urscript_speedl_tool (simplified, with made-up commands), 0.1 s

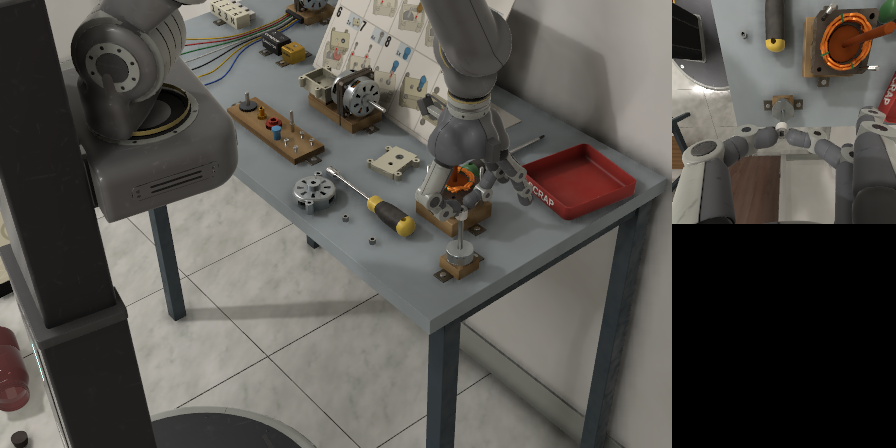R 155 929 1191, 0 100 0, 84 0 55, 9, tips 0 -20 158, 30 105 172, 0 13 160, -30 98 175. Camera 1046, -2 62 78, 100 4 0

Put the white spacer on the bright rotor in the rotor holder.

speedl(in_tool([-0.003, -0.001, 0.040, 0.00, 0.00, 0.00]), a=5)
rq_move(255)
set_thumb([0.000, 0.000, 0.000])
set_index([0.000, 0.000, 0.000])
set_middle([0.000, 0.000, 0.000])
set_ring([0.000, 0.000, 0.000])
